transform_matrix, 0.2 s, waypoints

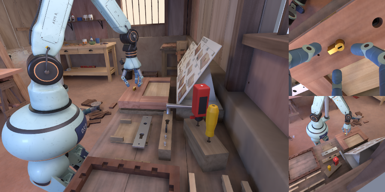R 328 190 111, 3 -3 -100, 97 22 2, 53, tips 0 -36 146, 29 17 147, -30 17 147. Base. Camera 333 -657 417, 5 91 -42, 100 -8 -6
matrix: -0.222 0.975 0.029 0.328 0.975 0.223 -0.025 0.190 -0.031 0.023 -0.999 0.111; gripper: 0.053; thumb: 0.000 -0.036 0.146; index: 0.029 0.017 0.147; middle: -0.030 0.017 0.147
base: 0.000 0.000 0.000

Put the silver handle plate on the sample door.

matrix: -0.064 0.998 0.023 0.341 0.998 0.065 -0.017 0.109 -0.018 0.022 -1.000 0.121; gripper: 0.074; thumb: 0.000 -0.045 0.147; index: 0.039 0.023 0.147; middle: -0.039 0.023 0.147
